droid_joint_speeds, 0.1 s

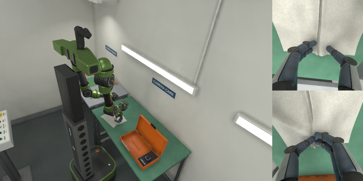R joints -25 6 63 20 -103 30, 360 -52 816, 1 0 -100, 99 -11 1, 0, tips 0 -14 143, 12 0 143, -12 -1 145. L joints -15 2 68 7 -109 11, 366 134 818, 2 0 -100, -100 7 -2, 31, tips 0 32 146, 12 -12 147, -12 -21 146. Torso joints 824. Base. Camera -522 -1160 2225, 59 58 -56, 73 -68 7

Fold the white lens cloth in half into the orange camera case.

[0.00, 0.00, 0.00, 0.00, 0.00, 0.00, 1.00, 0.000, 0.000, 0.000, 0.000, 0.000, 0.000, 0.000, 0.000, 0.000, 0.00, 0.04, -0.06, 0.00, -0.03, -0.02, 0.78, 0.000, 0.000, 0.000, 0.000, -0.016, -0.005, 0.000, 0.000, 0.000, 0.000, 0.000, 0.000, 0.00]
